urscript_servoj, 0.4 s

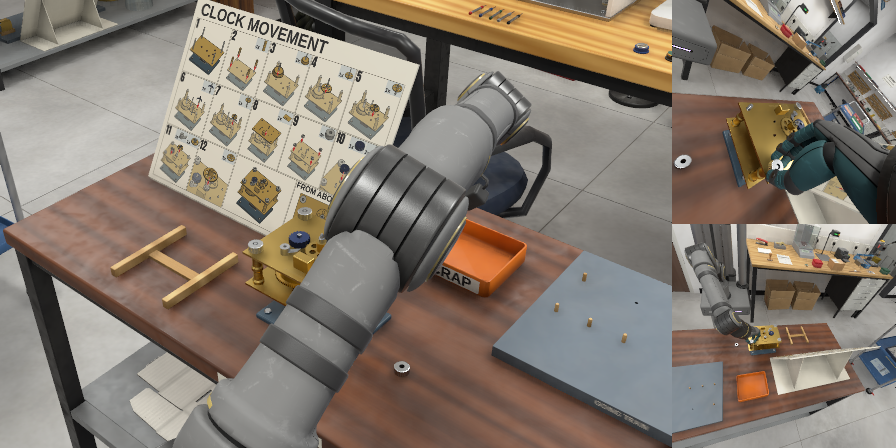R joints 10 45 30 66 15 82 -107, 504 154 120, 1 0 -100, -46 89 -1, 11, tips 13 26 104, 20 48 105, 6 50 105. Torso joints 530. Base. Camera -143 -296 702, 63 52 -57, 63 -78 -1
servoj([0.1698, 0.7905, 0.5156, 1.1465, 0.2621, 1.4365, -1.8714])
rq_move(221)
set_thumb([0.013, 0.026, 0.104])
set_index([0.020, 0.048, 0.105])
set_middle([0.006, 0.050, 0.105])
set_torso([0.530])
set_base([0.000, 0.000, 0.0000])

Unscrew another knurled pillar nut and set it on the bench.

servoj([0.0484, 0.9891, 0.5340, 0.8055, 0.1066, 1.7698, -2.0993])
rq_move(255)
set_thumb([0.013, 0.029, 0.103])
set_index([0.019, 0.047, 0.105])
set_middle([0.006, 0.048, 0.104])
